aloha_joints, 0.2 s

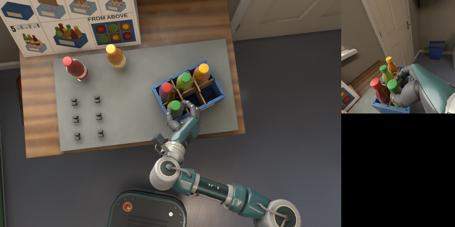R joints 64 39 -78 123 11 -96 149, 573 -62 171, 65 40 -65, 52 -85 0, 33, tips 16 23 125, 23 70 125, 6 71 125, -10 42 57, -22 41 52. Torso joints 675. Base. Camera 451 -65 1155, 10 2 -99, 16 -99 0
[1.110, 0.684, -1.358, 2.144, 0.188, -1.679, 2.600, 0.34, 0.016, 0.023, 0.125, 0.023, 0.070, 0.125, 0.006, 0.071, 0.125, -0.010, 0.042, 0.057, -0.022, 0.041, 0.052, 0.675, 0.000, 0.000, 0.000]

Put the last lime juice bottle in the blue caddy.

[1.110, 0.684, -1.358, 2.144, 0.188, -1.679, 2.599, 0.47, 0.015, 0.016, 0.124, 0.023, 0.075, 0.125, 0.006, 0.075, 0.125, -0.010, 0.042, 0.061, -0.021, 0.039, 0.056, 0.675, 0.000, 0.000, 0.000]
